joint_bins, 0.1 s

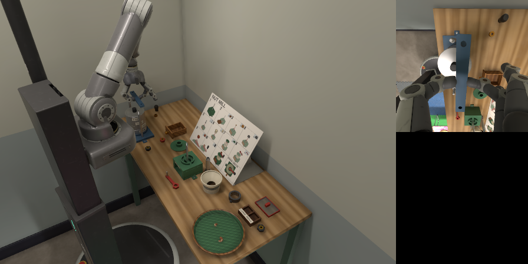R joints -10 41 44 112 -54 52 77, 412 358 1022, 0 -1 -100, 98 -22 0, 19, tips 0 -23 157, 30 95 176, 0 19 160, -30 95 176. Torso joints 899. Camera -253 -948 1863, 52 61 -60, 76 -65 -1

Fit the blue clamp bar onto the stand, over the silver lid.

126 130 127 127 126 127 127 7 128 128 128 128 128 128 128 128 128 128 128 128 128
